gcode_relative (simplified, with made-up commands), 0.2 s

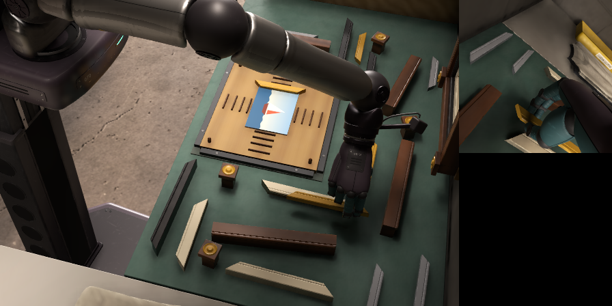R 678 46 55, 0 0 -100, 14 -99 1, 13, tips 15 32 124, 23 59 125, 6 59 126, -9 40 59, -21 40 53. Base. Camera 723 -717 1043, -25 61 -75, 92 38 0

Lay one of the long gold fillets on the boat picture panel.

G91 G1 X-26.8 Y41.0 Z0.6 A-0.1 B0.0 C12.8 S0.3
